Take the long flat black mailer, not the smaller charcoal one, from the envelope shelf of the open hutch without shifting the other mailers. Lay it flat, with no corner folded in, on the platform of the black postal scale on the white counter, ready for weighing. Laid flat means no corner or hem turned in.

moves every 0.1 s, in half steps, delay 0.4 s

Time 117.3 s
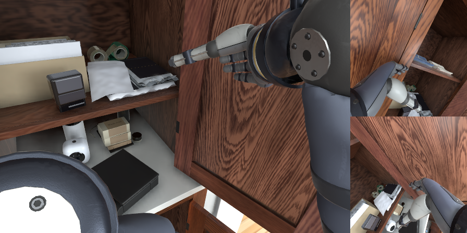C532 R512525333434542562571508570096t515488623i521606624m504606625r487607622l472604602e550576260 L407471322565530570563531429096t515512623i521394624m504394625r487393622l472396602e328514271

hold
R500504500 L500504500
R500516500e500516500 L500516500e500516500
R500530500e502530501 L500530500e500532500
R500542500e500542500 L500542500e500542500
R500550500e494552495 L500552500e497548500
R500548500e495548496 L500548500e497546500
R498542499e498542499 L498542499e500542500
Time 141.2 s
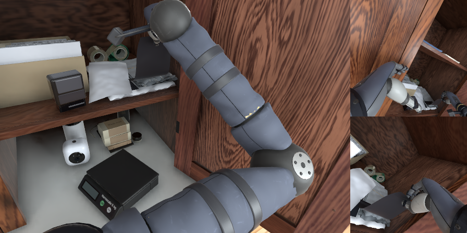C532 R490536404506572569469436570004t521539625i521552622m504563625r487568622l472575609e547565315 L407499322564530570563531429096t515512623i521394624m504394625r487393622l472396602e328541271

hold
hold
hold
hold
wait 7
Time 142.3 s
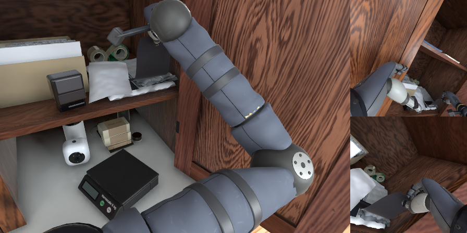C532 R490536404506572569469436570004t521539625i521552622m504563625r487568622l472575609e547565315 L407499322564530570563531429096t515512623i521394624m504394625r487393622l472396602e328541271

hold
hold
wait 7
Ri500495498
hold
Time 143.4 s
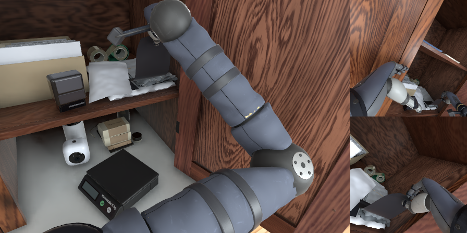C532 R490536404506572569469436570004t521539625i521552622m504563625r487568622l472575609e547565315 L407499322564530570563531429096t515512623i521394624m504394625r487393622l472396602e328541271

hold
hold
hold
hold
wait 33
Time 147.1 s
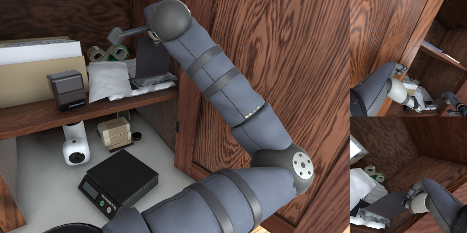C532 R490536404506572569469436570004t522538625i521552622m504563625r487568622l472575609e547565315 L407499322564530570563531429096t515512623i521394624m504394625r487393622l472396602e328541271

R512500477503500500500
R526500454506500502500
R538498434509500504500e538508424
R544500423511500505500e538516411
R539512422511496505500e536520393
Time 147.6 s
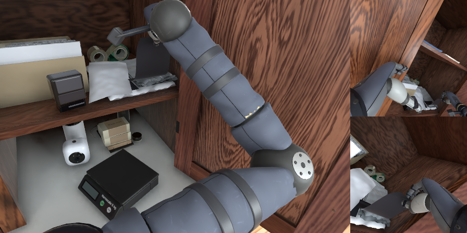C532 R490536404506572569469435570004t522538625i521552622m504563625r487568622l472575609e548565312 L407499322564530570563531429096t515512623i521394624m504394625r487393622l472396602e328541271

R529530430512490507500e527528381 Le502500501
R508554449514484508500e516538390
R489576467513478509500e508542401
R477586478510476510500e501542421
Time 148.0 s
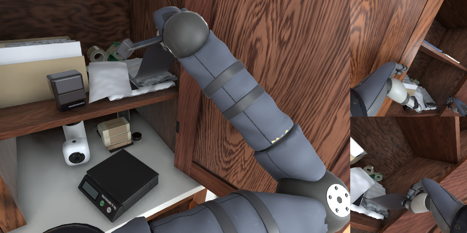C532 R499536389504566575471429565004t522538625i521552622m504563625r487568622l472575609e556568292 L407498322565530570563531429096t515512623i521394624m504394625r487393622l472396602e328541271

R471584482509474509500e494540444
R462580487505476504500e495528466
R456576493500478500500e497516488
R451574496497478500500
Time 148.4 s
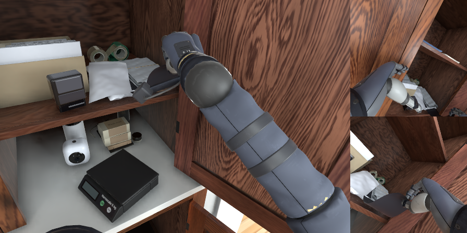C532 R500547379492559580468422554004t522538625i521552622m504563625r487568622l472575609e558574274 L407499321565530570563531429096t515512623i521394624m504394625r487393622l472396602e328541271

R450574498496478499500
R450574498497478498500i500495498
R452572497497480498500
R457562498497482498500
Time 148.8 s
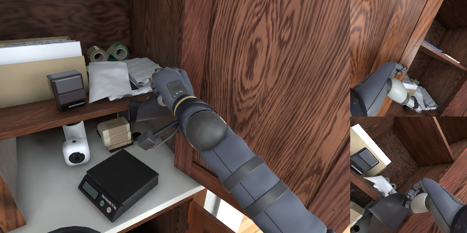C532 R489567376474556579461419544004t522538625i521551622m504563625r487568622l472575609e557582266 L407499322564531570563531429096t515512623i521394624m504394625r487393622l472396602e328541271

R462554497497484498500
R470542498497488500500
R480528497498492499500
R490514500498494499500
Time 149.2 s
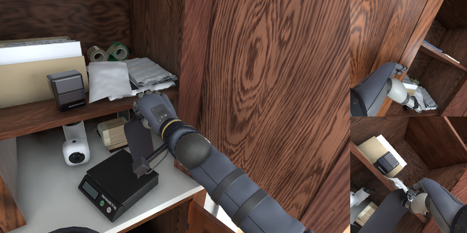C532 R478583376463558573454421539004t522538625i521551622m504563625r487568622l472575609e557584270 L407499322564531570563531429096t515512623i521394624m504394625r487393622l472396602e328541271

hold
hold
hold
hold
